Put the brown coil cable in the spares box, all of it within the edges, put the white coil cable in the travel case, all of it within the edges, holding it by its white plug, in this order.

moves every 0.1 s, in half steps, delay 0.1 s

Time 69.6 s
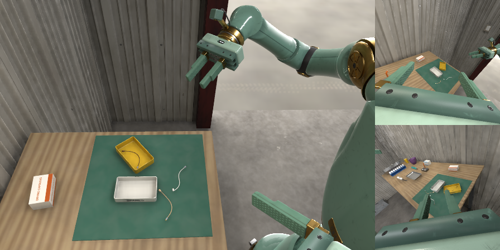C548 R506611385441540429426508566036e601628437 L514583285434529569574506568110e568614194

R431570458525478491500e410466505
R432570460525480491487e406478489
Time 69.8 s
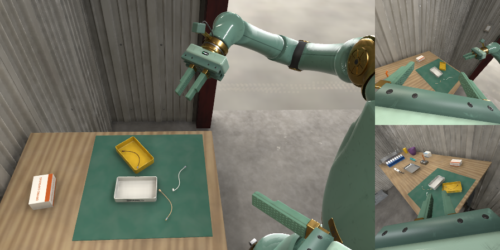C548 R499619380449548428420505560023e592623438 L514583284434529569573506568110e568614194

R431570458525480491500e403490473
R431570458525478491500e399496459
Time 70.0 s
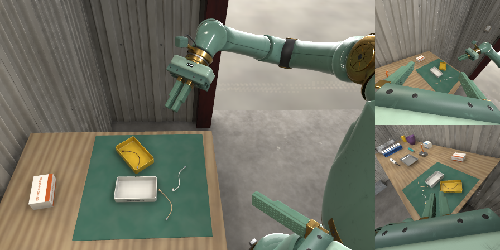C548 R492626376456556429416503555009e583621438 L514583285434529569574506568110e567614194

R432566460525478493500e404496451
R435564461525480493500
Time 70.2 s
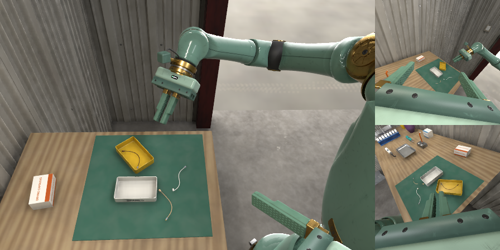C548 R484634372464563431412502548009e572621433 L514583285434529569574506568110e567614194

R448550466521484493500
R464536477515490495500
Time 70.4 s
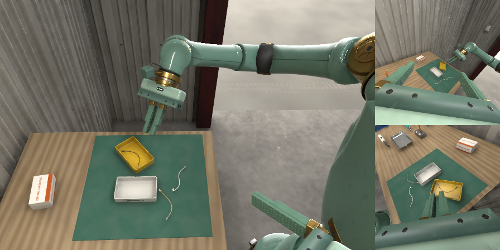C548 R478640368471569434409501541009e563620428 L514583284434529569573506568110e567614194

R480518489508494499500
hold
